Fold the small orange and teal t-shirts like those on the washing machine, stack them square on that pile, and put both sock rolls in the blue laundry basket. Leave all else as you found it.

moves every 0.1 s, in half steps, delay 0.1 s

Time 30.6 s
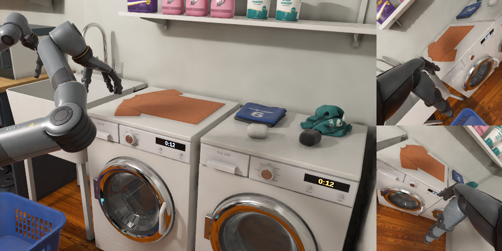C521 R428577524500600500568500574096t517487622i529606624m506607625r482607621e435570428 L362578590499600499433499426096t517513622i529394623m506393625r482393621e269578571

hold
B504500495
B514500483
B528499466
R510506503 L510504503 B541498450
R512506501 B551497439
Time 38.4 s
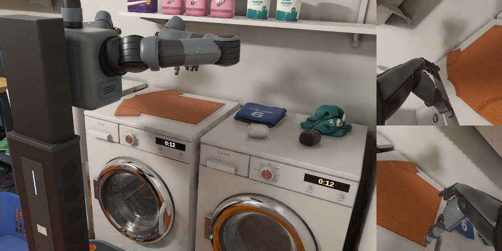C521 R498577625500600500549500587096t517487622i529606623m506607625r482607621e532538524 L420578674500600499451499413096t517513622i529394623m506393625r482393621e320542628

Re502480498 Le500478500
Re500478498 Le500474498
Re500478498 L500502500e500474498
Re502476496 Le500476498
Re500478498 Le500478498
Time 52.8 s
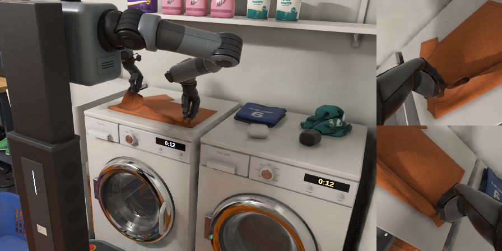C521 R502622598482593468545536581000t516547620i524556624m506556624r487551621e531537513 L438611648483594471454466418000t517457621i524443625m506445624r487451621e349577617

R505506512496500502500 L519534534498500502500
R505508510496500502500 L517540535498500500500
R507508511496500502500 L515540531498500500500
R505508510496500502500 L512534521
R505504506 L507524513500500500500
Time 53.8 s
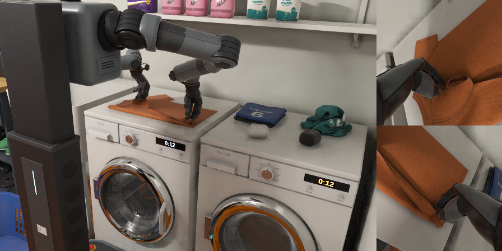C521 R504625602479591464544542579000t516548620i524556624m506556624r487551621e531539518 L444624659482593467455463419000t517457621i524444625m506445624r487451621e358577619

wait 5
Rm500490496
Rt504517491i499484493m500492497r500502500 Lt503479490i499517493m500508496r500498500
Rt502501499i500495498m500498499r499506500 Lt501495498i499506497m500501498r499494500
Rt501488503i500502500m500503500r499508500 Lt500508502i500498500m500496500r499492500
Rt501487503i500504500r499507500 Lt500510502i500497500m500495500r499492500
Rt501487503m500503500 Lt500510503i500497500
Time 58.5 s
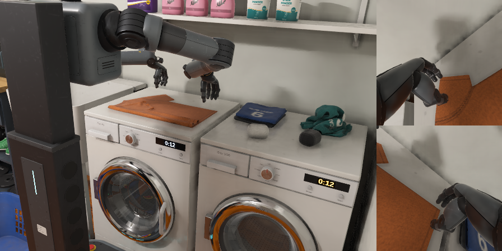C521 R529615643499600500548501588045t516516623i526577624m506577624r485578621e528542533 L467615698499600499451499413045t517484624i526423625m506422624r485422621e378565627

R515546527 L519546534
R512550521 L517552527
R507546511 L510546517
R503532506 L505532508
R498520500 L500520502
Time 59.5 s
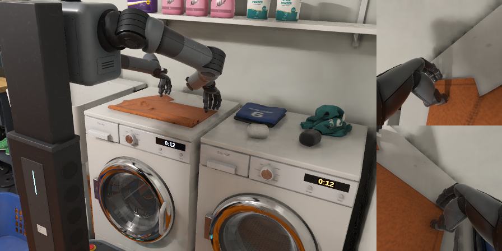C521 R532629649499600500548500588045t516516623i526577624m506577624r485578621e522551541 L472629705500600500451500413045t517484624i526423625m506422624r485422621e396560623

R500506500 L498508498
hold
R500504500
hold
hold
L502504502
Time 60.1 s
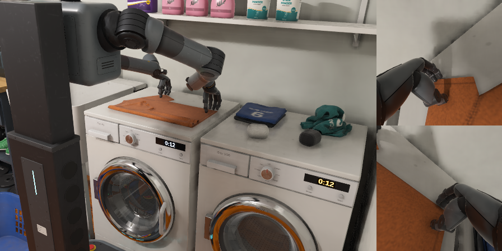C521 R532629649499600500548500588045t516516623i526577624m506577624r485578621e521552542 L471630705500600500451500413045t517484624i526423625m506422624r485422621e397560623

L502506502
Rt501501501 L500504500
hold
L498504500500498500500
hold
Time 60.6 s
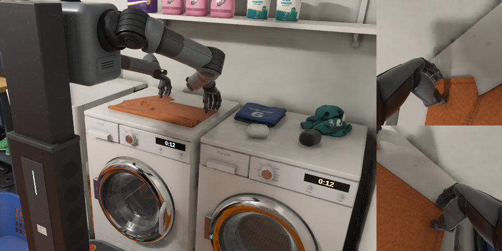C521 R532629649499600500548500588045t517516624i526577624m506577624r485578621e521552542 L472630705500600500451500413045t517484624i526423625m506422624r485422621e398559623

Rt501500500
Rt501502500i500498500m500498500r500498500 Lt500498500i500502500m500502500r500502500
R500504498t501505499m500499500r501494500 Lt501494500i500503500m500501500r501506500
R498504496t500503499m500498500r500498500 L498502498t501486498i499507499m500503499
R498504496t500504499i500499500r500495500 L498502496t502476495i499513498m500507499r500505500
R498504496t501512498i500494499m500497499 L498502496t503469490i499518496m500511498r500504500
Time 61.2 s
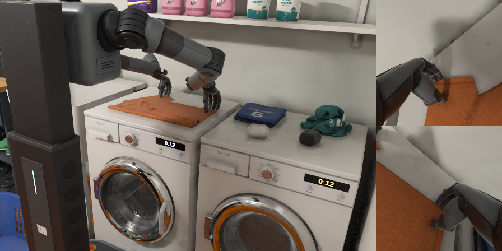C521 R532629648499600500548500588041t517519623i526575624m506576624r485574621e521552541 L471630705500600500452500413038t517479623i526426625m506424624r485427621e397560623

R498504496t500503500i500496500m500496500 L498502496t502477492i499515496m500510498r500505500
R500502496t500502501i500496501r500497500 L498502496t501490497i499508498m500507499r501506500
R500502496t500500501i500497501m500497501 L498500498t500500502i500503500m500504500r501507500
R497504494t500501501i500495500m500496501r500496500 L498500498t500504503i500502500m500502501
R497504494t500502500m500496500 L498500496t499506503i500501500r500505500
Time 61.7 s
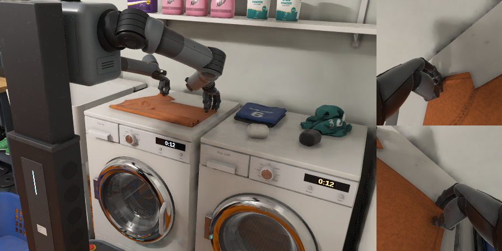C521 R531629648499600500548500588030t517525623i526570625m506572624r485569621e522552540 L471631704500600500452500412000t518454618i525440622m506436622r486435621e394562623

R497504494t500503501i500495500m500495500r500496500 L497500494i500501501m500501501r500504500
R497504494t500502499i500497499m500498499r500495500 Lt499504502i500500501
R497504494t502516495i499490497m500495498r500495500 L498502496t500501501r500502500
R499504494t503529489i499483494m500491497r500495500 L498500496t501494499i500505499m500503500r500502500
R499502494t504531486i498482493m500490496 L498500496t501490497i499507498m500504499
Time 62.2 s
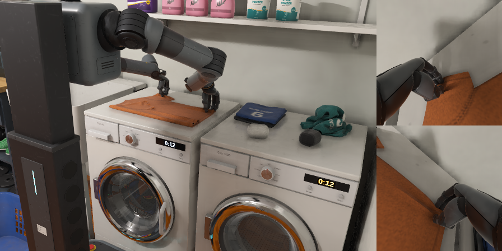C521 R530629646499600500548500588016t517532622i525563624m506566624r486563621e522552539 L470631703500600500452500412005t517461621i525441623m506437624r486441621e392563623

R498500496t503522490m500492498r500498500 L498500496t502485494i499509497m500506498r500502500
R498500496t503521490i499484494m500492498r500498500 L498500496t502483492i499511496m500506498r500502500
R498500496r500498500 L498502496t503481491i499513495m500506498r500502500
R498500496t504522489i499482493m500491497r500497500 L498500496t504479489i499515494m500506498r500502500
R498502496t504523488i498481493m500490497r500496500 L497500494t504477488i499517493m500506498r500502500
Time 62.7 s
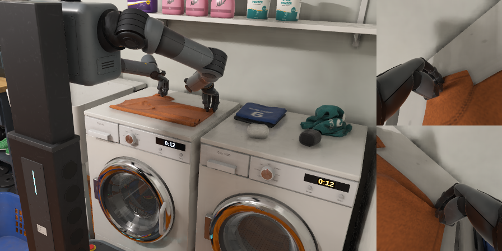C521 R530630645500600500548500588000t517543620i525559623m506561623r486559621e523552538 L469631702500600500452500412000t517456620i524443623m506443622r487444621e390564624

R498502496t504524488 Lt504476487i499518493m500507498
Ri498480492m500490496r500497500 Lr500502500
R500502498t504526487m500490496r500498500 Lt505475486i498519492m500508497
Ri498479491m500489495r500498500 Lt505474486r500502500
hold
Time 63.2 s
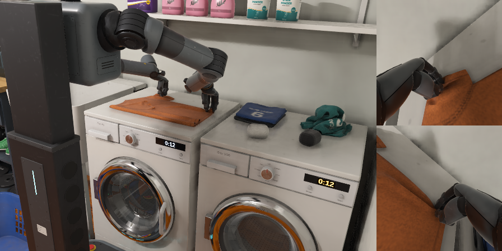C521 R530629644499600500548500588000t517543621i524558624m506559624r487554621e523552537 L469631701500600500452500412000t517455620i524444624m506445623r487447621e389565624

Rt504527486r500498500 L500498498i498519491m500508497
R500496498502500498500 L498488496502500500500r500501500e481502508
R500490498506500497500m500488495e505494491 L498474496506500497500i498520491
R500484498508500495500i498478490 L495462490508500495500t505473485
R498482498510500495500 L490454483508500495500
R497484494510500495500t506527485 L485452473510502495500m500508496
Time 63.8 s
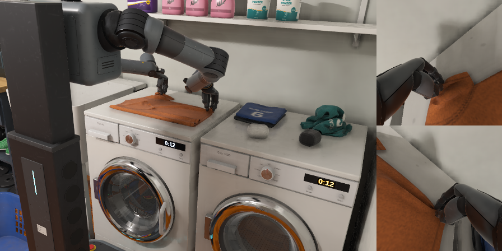C521 R530627644502600504548496587000t515543621i524556624m506559624r487552621e524551535 L469626700502600504452504412000t517455621i524444624m506445623r487448621e383566625

R497486492508500495500m500488495r500499500 L483454469510502495500r500501500
R495488492508500495500 L481460464508500495500
R495490490510500495500t507527486i499484492 L478466462508500495500
R497492490510500495500 L478470458508500495500
R495494488510500495500 L476470456508500495500
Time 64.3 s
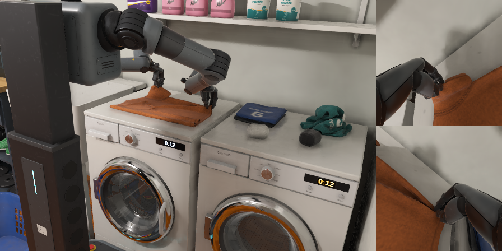C521 R529624642507599513548485587000t514544621i524551623m506559625r487551621e525553529 L463613691507599513452515414000t517455621i524444624m506445623r487449621e365573623

R493494491512500495500t507527485i499484492m500487494r500499500 L476474454508500495500
R493496491512500495500 L473482452508500497500e452514484
R493498489510500495500 L473490452508500497500e454514482
R493498489511500493500 L475498452510500495500e458518476
R495502488511500493500 L473508450510500495500
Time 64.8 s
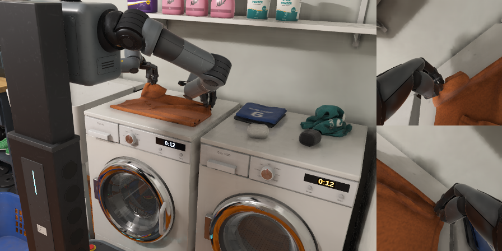C521 R527622640511597521547476585000t514546620i524549622m506560625r487550621e524555524 L457608680511597520453523415000t517455621i524444624m506445623r487449621e355576619

R495504486510500495500 L471516452508500495500
R493502489510500495500 L474522454508500495500
R493504489512500495500 L476528454508500495500
R493506489512500495500e494512482 L478530456508502497500
R495506486510500495500e495512484 L478532458508502497500
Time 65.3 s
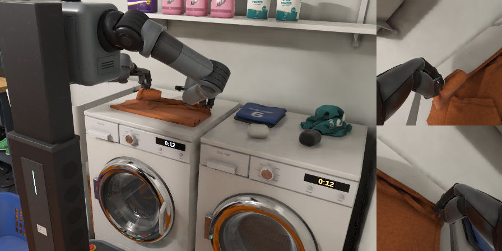C521 R526623638517594531545465582000t514547620i524549622m506560625r487550621e523560518 L450612667516595528454532417000t517455621i524444624m506445623r487449621e344582609

R495508486510500495500e490516483 L478536462508500495500
R493508489510500495500 L481540466508500495500
R493506491508500495500 L485536473506500497500
R495506492506500497500 L490528479504500498500e486504483
L495514490
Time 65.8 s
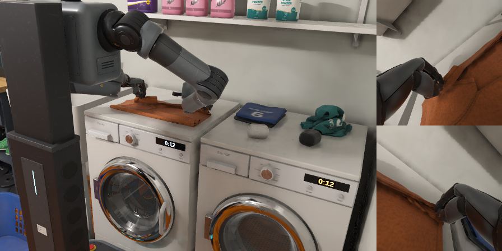C521 R524624634521590539543456578000t514547620i524549622m506560626r487550621e520564513 L445621657519592535455540420000t517455621i524444624m506445623r487449621e337585600

L498506498
R500500500
hold
hold
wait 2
R495500494 L497502494502500500500
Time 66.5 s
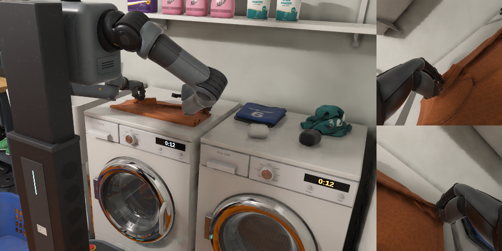C521 R524625634521589540543455578000t514547620i524549622m506560626r487550621e520564513 L444623656520591535455540420000t517455621i524444624m506445623r487449621e336585599

R493500487502500498500 L493504489504500498500
R490500483 L493504487504500498500
R490502483502500500500 L493502487504500498500
R495502490 L495502492
hold
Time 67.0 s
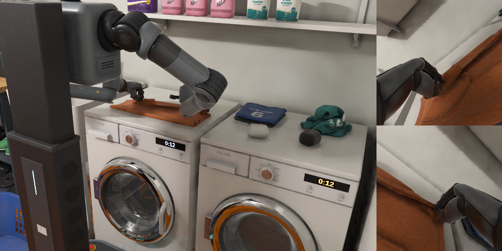C521 R522625631522588541543453577000t514547620i524549622m506560626r487550621e519565510 L443623653521590538456544421000t517455621i524444624m506445623r487449621e334586597

hold
hold
hold
Rt507525487
Rt507521489i499488494m500487494 Lt504476488i499518492m500507497r500499500
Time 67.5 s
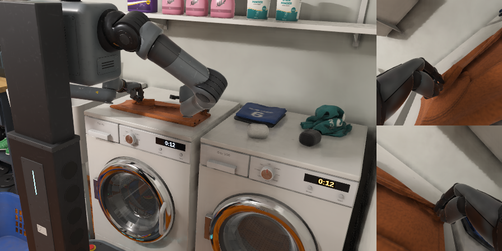C521 R522625631522588541543453577000t514547620i524549622m506560626r487550621e519565509 L443624653521590538456544421000t517455621i524444624m506445623r487449621e334586596

Rt505509497i500496499m500491497r500503500 Lt502489496i499510496m500503499r500497500
Rt503493502i501507501m500498498r499508500 Lt501506502i500500499m500498501r499493500
Rt503488503i501509502m500499499 Lt500510502i500497500m500496501r499492500
Rt503487503r499506500 Lt500512502m500496501
Ri500504501 Lt500508502i500498501m500498501r500498500
Rt500495501i500504501m500503500r500504500 L500500498t500505501i500497501m500497500r500497500
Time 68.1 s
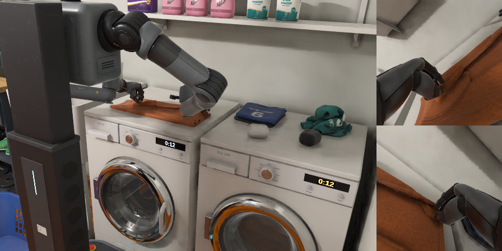C521 R522625631522588541543453577007t517535623i525558624m506559625r486558621e519565509 L443624653521590538456544421008t517465623i525441624m506441625r486441621e334586596

R498500498i500503500
Li500498500
Rt500501500m500499500r500501500 Lt500499500i500500499m500500501r500500499
Rt500497500i500503500m500503500r500503500 Lt500503500i500497500m500497500r500497500
R500498498t500500499i500501500m500501500r500501500 L498498498t500500499i500499500m500500499r500499500
Rt500495500i500505500m500506500r500505500 Lt500505500i501495501m500495500r500495500
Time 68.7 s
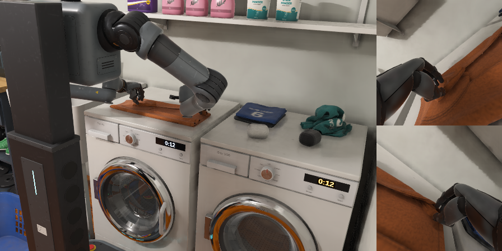C521 R522625630522588541543453577013t517532624i525562624m506561625r486562621e519565509 L443624653521590538456544421014t517468624i525439624m506438625r486438621e334586596

R500498498t500499500i500502500m500501500r500501500 L498498498t500501500i500498500m500499500r500499500
R498498498t500494500i501505500m500505500r500505500 Lt500506500i501494500m500494500r500495500
R498498496498500500500t500498500i500502500m500501500r500502500 L498498496t500502500i500498500m500498500r500498500
R495490492494500503500t500494500i500505500m500505500r500505500 L497490492496500502500t500505500i500495500m500495500r500495500
R493478487490500505500t500498500i500502500m500502500r500502500 L495480484492500505500t500502500i500498500m500498500r500498500
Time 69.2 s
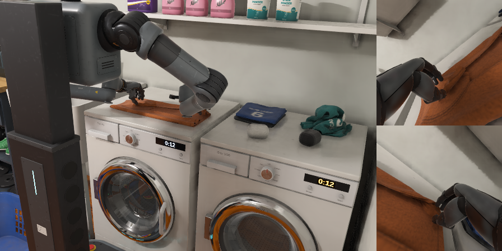C521 R521625630522589540543454578024t517527624i525567624m506567625r486567621e520563508 L442623652521590538456543421025t517473623i525432625m506433624r486433621e333586596

R488468479487500507500t500495500i500505500m500506500r500505500 L494470482490500505500t500506500i500495500m500495500r500495500
R486462475485500507500t500498500i500503500m500503500r500502500 L494464480489500507500t500503500i500498500m500497500r500497500
R485462471485494507500t500495500i500505500m500505500r500505500 L501462486489506507500t500505500i500496500m500495500r500495500
R489466471484484505500t500499500i500501500m500501500r500501500e527436483 L509464491489514509500t500501500i500499500m500499500r500499500
R493468471484478505500t500495500i500504500m500504500r500504500 L518466496489522511500t500505500i500496500m500496500r500496500
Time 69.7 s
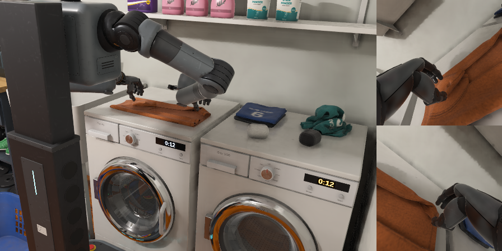C521 R518617624516594530544466583034t517522624i526572624m506572625r485572621e525555506 L441615648517594529453534419034t516478623i526428625m506428624r485427621e332584598

R495470466484476505500t500499500i500499500m500499500r500500499 L526466498487526511500t501500500i500500499m500501500r500501500
R496470462484474505500t500496500i500503500m500503500r500504500 L536464497487526509500t500504500i500496500m500496500r500496500e521472556
R498468460484472505500t500499500i500500501m500500499r500501500 L544464496487526509500t500501500i500499500m500499500r500499500
R501472464486476505500t500497500i500503500m500503500r500503500 L542468498489524509500t500503500i500497500m500497500r500497500
R501480470488482505500i500502500 L536474501491518507500
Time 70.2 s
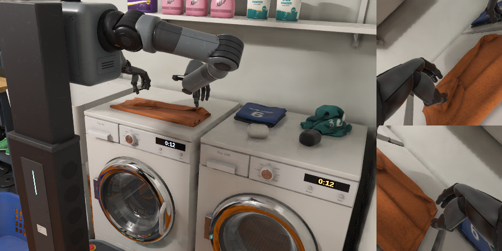C521 R516608613505598518522481596041t517518624i526575625m506575624r485576621e530531499 L450606646512598514431518430042t517482623i526424625m506424625r485424621e339577614

R502488480492488505500 L524482502494512505500
R499492492m500501500 L510492501r500499500
hold
R500500500
hold
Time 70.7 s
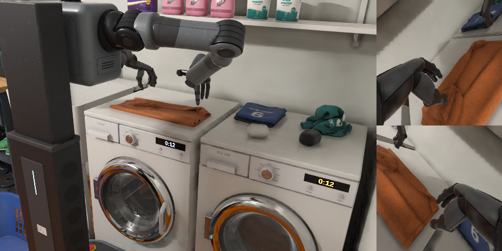C521 R516605609501599514516486598045t517516624i526577625m506577625r485578621e530526497 L454603646510599509425514435045t517484623i526423624m506423625r485422621e342575617

R503502514496504500500
R507502533492508501500
R511502555486514503500
R513506571482522506500
R513510573478524506500
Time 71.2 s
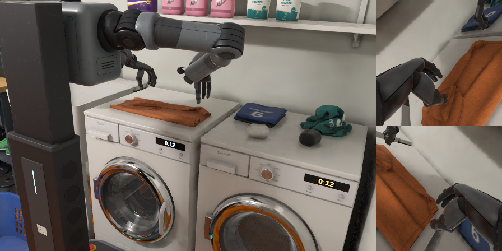C521 R518606617500600506524494597045t517516624i526577625m506577625r485578621e532531510 L454603646510599510425514435045t517484623i526423624m506423625r485422621e342575617

R515514571478524506500e497520599
R514516563478524506500
R513518555478526506500
R510524547480520506500
R510532543484510505500
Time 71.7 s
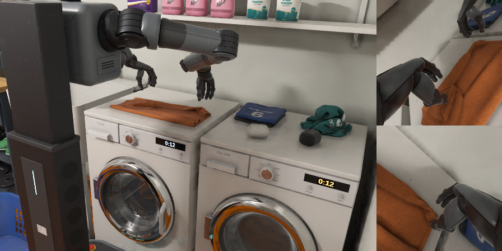C521 R522610633493599488544514589045t517516624i526577625m506577625r485578621e530535530 L454603647510599510425514435045t517484623i526423624m506423625r485422621e342575617

R509540533488504505500
R506544522492500505500
R501542506494500503500
R495534492
R492520483
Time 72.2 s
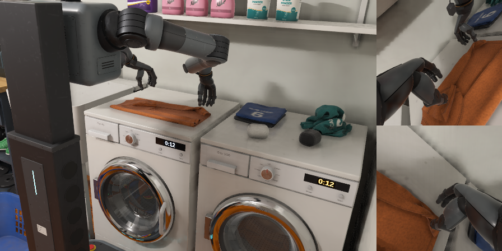C521 R523621640487597477547526584045t517516624i526577625m506577625r485578621e525541543 L454603647510599509425514435045t517484623i526423624m506423625r485422621e342575617

R488506477
R488498475
R486498475
R485496473
R485496473e510488479
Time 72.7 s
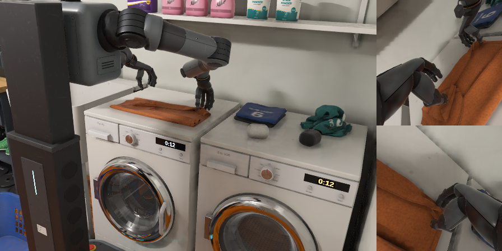C521 R520623634487597478547526584045t517516624i526577625m506577625r485578621e526542538 L454603646510599509425514435045t517484623i526423624m506423625r485422621e342575617

R486496475
R486496477
R486496475
R485500473
R485500471
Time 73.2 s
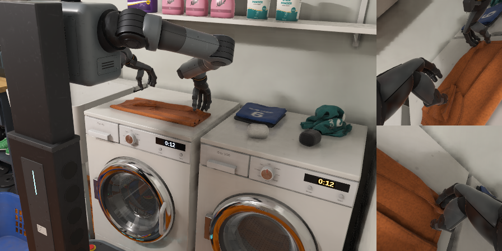C521 R516622628487597478547525584045t517516624i526577625m506577625r485578621e528540532 L454603647510599509425514435045t517484623i526423624m506423625r485422621e342575617

R485502471
R485504471
R483504469
R483496465502500500500
R482488461504500498500
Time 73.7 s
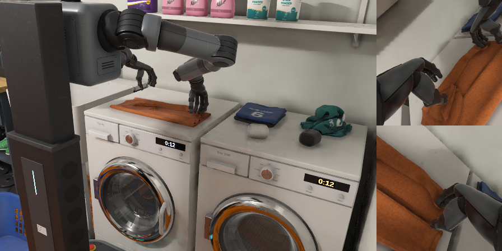C521 R511623619488597478547525585045t517516624i526577625m506577625r485578621e530539524 L454603647510599509425514435045t517484623i526423624m506423625r485422621e342575617

R486480463506498497500
R489476467508494497500
R493474472510486497500
R498476476512478497500
R502476480514472497500
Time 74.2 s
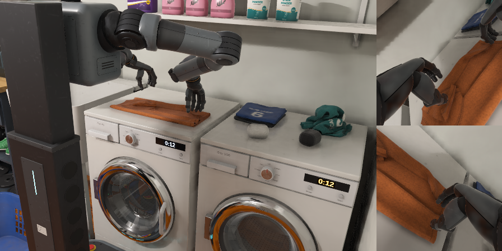C521 R509617611491598484543518588045t517516624i526577625m506577625r485578621e531535515 L454603646510599509425514435045t517484623i526423624m506423625r485422621e342575617

R502476482514470497500e501466464
R504474482514470497500
R508472483514470497500
R509476487512474497500
R507482491510480497500
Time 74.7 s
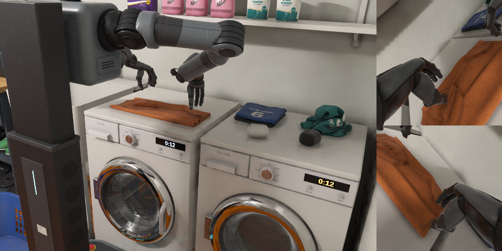C521 R510610606498600496517505598045t517516624i526577625m506577625r485578621e531526504 L454603646510599509425514435045t517484623i526423624m506423625r485422621e342575617

R506490495506488499500
hold
hold
R500500500500500500500
R500498500
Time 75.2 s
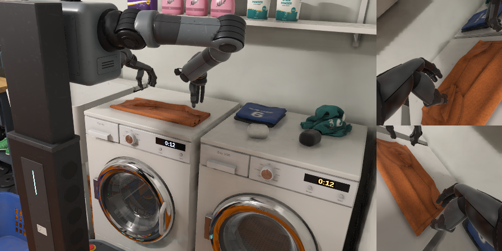C521 R511608605499600500507500600045t517516624i526577625m506577625r485578621e531523501 L454603647510599509425514435045t517484623i526423624m506423625r485422621e342575617

Re500500500 L500498500e500506504
R500498500e500502498 Le503512508
Re500506496 Le503516508
Re497510494 Le505520510
Re497512492 Le505524512
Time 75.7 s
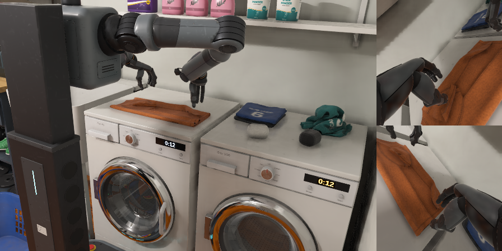C521 R511608605500600500507500600045t517516624i526577625m506577625r485578621e531524500 L454603647510599509425514435045t517484623i526423624m506423625r485422621e342577618

Re497514492 L500498498e505526512
Re495516492 Le507526511
Re495516492 Le507528513
Re495518490 Le509530513
Re495520490 Le509530513
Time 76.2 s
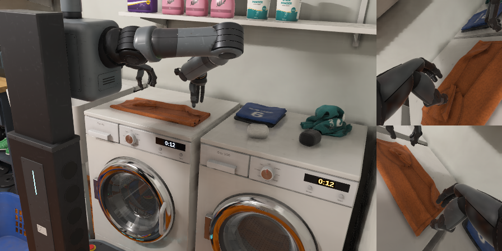C521 R511608605499600500507500600045t517516624i526577625m506577625r485578621e530528498 L454603646510599509425514435045t517484623i526423624m506423625r485422621e344584621

Re495520492 Le509528513
R500500500e495518492 Le509524511
Re495516494 L500500500e507520509
Re498512496 Le505516508
R500500500
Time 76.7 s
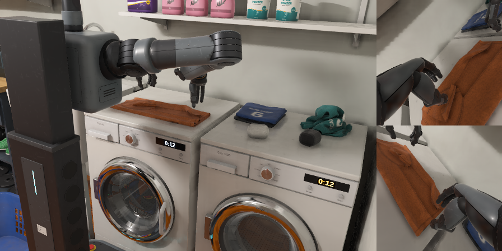C521 R511608605499600500507500600045t517516624i526577625m506577625r485578621e528533496 L454603646510599509425514435045t517484623i526423624m506423625r485422621e346592624

Re498506498 Le502506504
hold
hold
R500500500
hold
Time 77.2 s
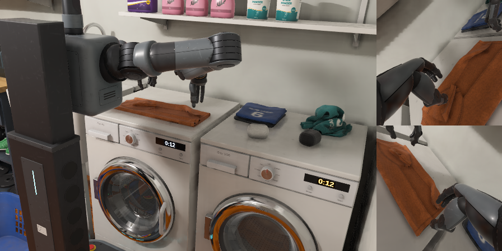C521 R511608605499600500507500600045t517516624i526577625m506577625r485578621e528534496 L454603647510599509425514435045t517484623i526423624m506423625r485422621e347593625

hold
R500500498500492500500 L516502497500508500500
R500500496500484500500 L534502495500516502500
R499500494500476500500 L551500491500524504500
R499502492500470500500 L565502488502530504500
R499504490500468500500 L569502487502532504500
